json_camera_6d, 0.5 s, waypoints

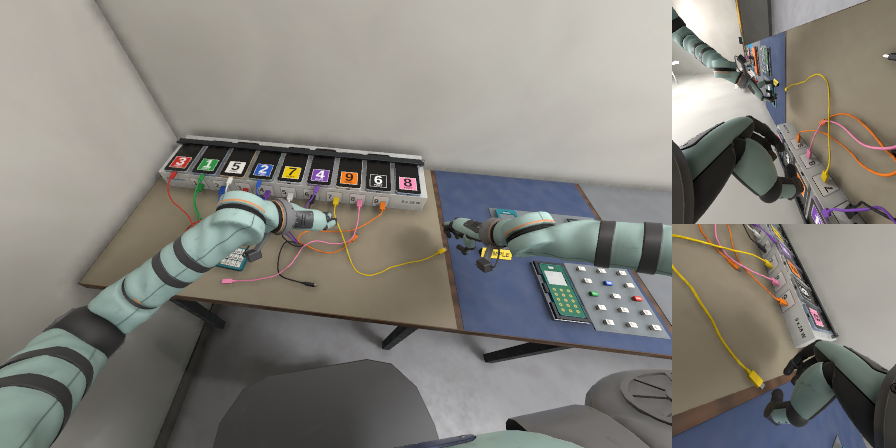R 304 49 621, 7 54 84, -45 -74 51, 13, tips 14 21 90, 14 58 91, 5 36 63. L -43 -17 547, 6 -18 98, -99 -11 4, 12, tips 14 -22 90, 14 -57 91, 5 -37 63. Base. Head -9 46. Camera 1331, 2 -58 -82
{"right": {"position": [0.304, 0.049, 0.621], "rotation": [-0.892, 0.411, -0.190, -0.447, -0.736, 0.508], "gripper": 0.013, "thumb": [0.014, 0.021, 0.090], "index": [0.014, 0.058, 0.091], "middle": [0.005, 0.036, 0.063]}, "left": {"position": [-0.043, -0.017, 0.547], "rotation": [-0.095, 0.978, 0.188, -0.993, -0.105, 0.043], "gripper": 0.012, "thumb": [0.014, -0.022, 0.090], "index": [0.014, -0.057, 0.091], "middle": [0.005, -0.037, 0.063]}, "base": [0.000, 0.000, 0.000], "head": [-0.149, 0.798]}

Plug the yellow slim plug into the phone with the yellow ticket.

{"right": {"position": [0.289, 0.065, 0.641], "rotation": [-0.889, 0.415, -0.192, -0.452, -0.734, 0.507], "gripper": 0.008, "thumb": [0.014, 0.024, 0.090], "index": [0.014, 0.055, 0.091], "middle": [0.005, 0.036, 0.063]}, "left": {"position": [-0.043, -0.017, 0.546], "rotation": [-0.096, 0.978, 0.186, -0.993, -0.106, 0.047], "gripper": 0.012, "thumb": [0.014, -0.022, 0.091], "index": [0.015, -0.057, 0.091], "middle": [0.005, -0.037, 0.063]}, "base": [0.000, 0.000, 0.000], "head": [-0.149, 0.798]}
